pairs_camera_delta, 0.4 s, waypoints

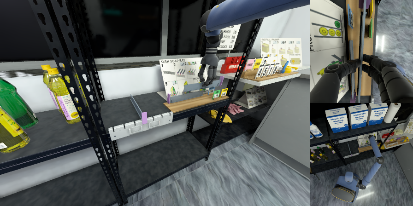R 332 -134 690, 2 88 47, 34 44 -83, 0, tips 0 -11 176, 15 9 178, -15 9 178. Base. Head 14 29. Camera 348, 0 -88 -48

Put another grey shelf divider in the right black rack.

position x=-134 y=+29 z=-51 rotation rx=-2.0 ry=+6.6 rz=+3.4 thumb thumb_x=+0 thumb_y=+22 thumb_z=-12 index index_x=+0 index_y=-18 index_z=-8 middle middle_x=+0 middle_y=-18 middle_z=-8 | base forward=+0 left=+0 turn_left=+0.0
